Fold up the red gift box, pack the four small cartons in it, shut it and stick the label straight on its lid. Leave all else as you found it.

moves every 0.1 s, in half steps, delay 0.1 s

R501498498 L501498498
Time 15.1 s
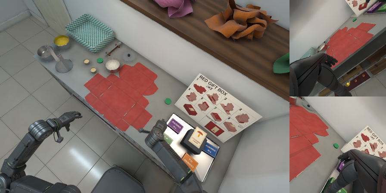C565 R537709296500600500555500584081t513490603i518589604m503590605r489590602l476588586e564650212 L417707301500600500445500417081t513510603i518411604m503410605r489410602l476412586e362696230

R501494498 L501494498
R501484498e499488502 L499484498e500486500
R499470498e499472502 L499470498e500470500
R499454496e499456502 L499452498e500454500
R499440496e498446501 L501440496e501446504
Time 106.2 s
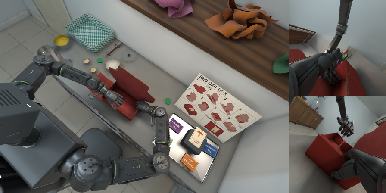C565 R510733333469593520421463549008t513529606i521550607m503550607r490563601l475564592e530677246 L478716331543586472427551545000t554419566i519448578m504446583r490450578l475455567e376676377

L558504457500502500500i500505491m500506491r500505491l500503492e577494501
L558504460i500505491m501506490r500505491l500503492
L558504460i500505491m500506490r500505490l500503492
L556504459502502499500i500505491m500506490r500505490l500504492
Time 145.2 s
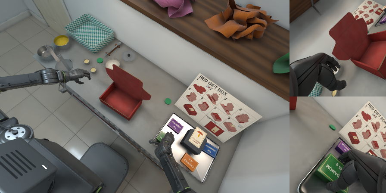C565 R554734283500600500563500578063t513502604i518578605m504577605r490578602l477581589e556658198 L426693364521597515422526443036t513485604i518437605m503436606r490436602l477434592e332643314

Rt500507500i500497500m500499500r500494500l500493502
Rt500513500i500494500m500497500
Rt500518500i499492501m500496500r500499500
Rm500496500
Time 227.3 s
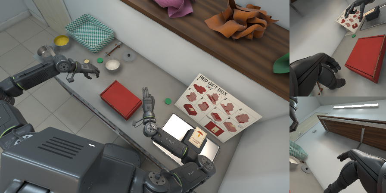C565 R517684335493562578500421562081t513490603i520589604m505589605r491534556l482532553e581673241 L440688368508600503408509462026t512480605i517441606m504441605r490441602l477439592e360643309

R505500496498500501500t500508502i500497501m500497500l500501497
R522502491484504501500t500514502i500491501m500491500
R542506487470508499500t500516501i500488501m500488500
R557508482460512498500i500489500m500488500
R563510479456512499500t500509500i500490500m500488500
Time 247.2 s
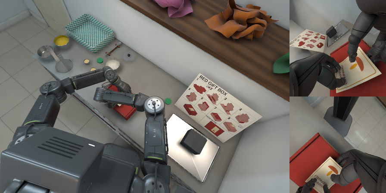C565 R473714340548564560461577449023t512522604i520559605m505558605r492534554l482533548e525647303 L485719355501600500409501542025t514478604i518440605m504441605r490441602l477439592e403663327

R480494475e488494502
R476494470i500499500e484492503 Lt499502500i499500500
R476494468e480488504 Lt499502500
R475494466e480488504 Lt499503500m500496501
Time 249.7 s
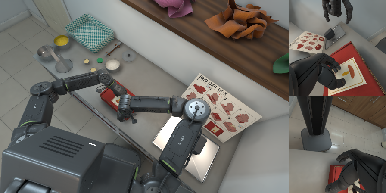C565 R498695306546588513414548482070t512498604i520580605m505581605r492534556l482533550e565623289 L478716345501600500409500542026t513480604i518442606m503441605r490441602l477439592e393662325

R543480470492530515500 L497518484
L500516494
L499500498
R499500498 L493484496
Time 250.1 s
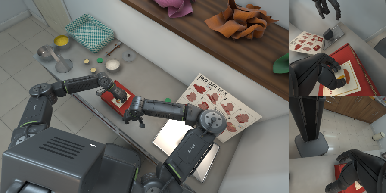C565 R503693302541591504409542492070t512498604i520580605m505581605r492534556l482533550e573623281 L478719343500600500409500542026t513480604i518442606m503441605r490441602l477439592e392663324

L477478486
L465484475
L467500474
L478512482
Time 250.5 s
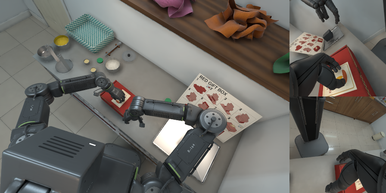C565 R503693302542591504410542492070t512498604i520580605m505581605r492534556l482533550e573623281 L474716341501600500409500542026t513480604i518442606m503441605r490441602l477439592e387662322

L489520493
L497518497
L499512498
hold
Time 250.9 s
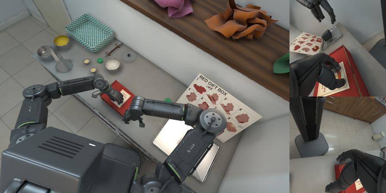C565 R503693302542591504410542492070t512498604i520580605m505581605r492534556l482533550e573623282 L473719340501600500409501542026t513480604i518442605m504442605r490441602l477439592e386663321

hold
L499478498t500503500i500496500m500496500r500497500l500497500
L494452502t500509500i500489499m500489500r500491500l500492500e493472511
L479434519501498502500t500514500i500484499m500485500r500487500l500487500e482462510
L457432538501494502500t500517500i500483500m500483500r500483500l500487499
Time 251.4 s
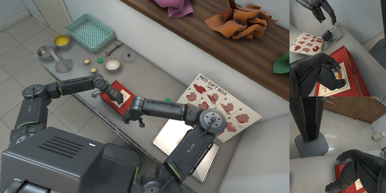C565 R503693302542591504410542492070t512498604i520580605m505581605r492534556l482533550e573624282 L472715340500600500409500542037t513485604i518436605m503435605r490436602l477434592e385660322

L438438559500490500500t500515500i500486500m500487500r500485500l500489498
L425444571500488500500
L421450576500488500500l500495498
L420450579500488500500
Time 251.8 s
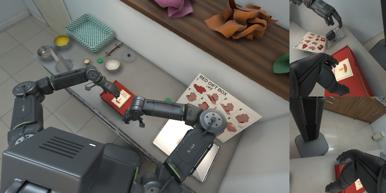C565 R503693302542591504410542492070t512498604i520580605m505581605r492534556l482533550e573624281 L462705350500600500407500537069t513501604i518419605m503420605r490419602l477421590e379654321

L419452577500488500500
L419452577500488500500
L419452577500488500500e489462504
L422454574501488502500e494458508
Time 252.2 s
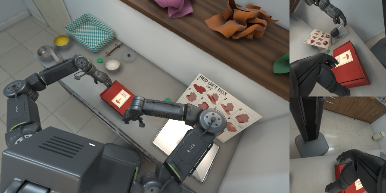C565 R503693302542591504410542492070t512498604i520580605m505581605r492534556l482533550e573624281 L448697364501600500405501530071t513502604i518419605m503420605r490419602l477418589e375650321

L445466552e498466507
hold
L492492507
hold
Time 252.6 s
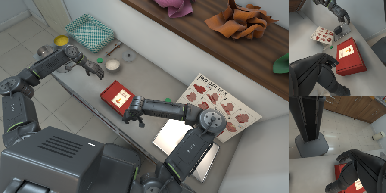C565 R503693302542591504410542492070t512498604i520580605m505581605r492534556l482533550e573623282 L440692372500600500403500526071t513502604i518419605m503420605r490419602l477418589e375645321

hold
hold
hold
hold
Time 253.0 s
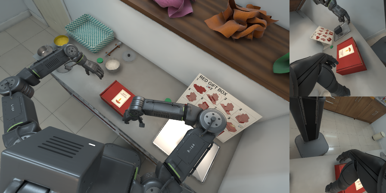C565 R503693302542591504410542492070t512498604i520580605m505581605r492534556l482533550e573623282 L439692372500600500403500526071t513502604i518419605m503420605r490419602l477418589e375645321

hold
hold
hold
hold
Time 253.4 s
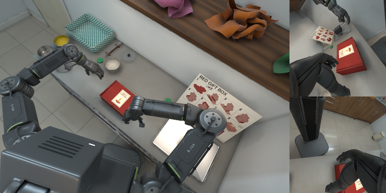C565 R503693302542591504410542492070t512498604i520580605m505581605r492534556l482533550e573623282 L440692372500600500403500526071t513502604i518419605m503420605r490419602l477418589e375645321

done
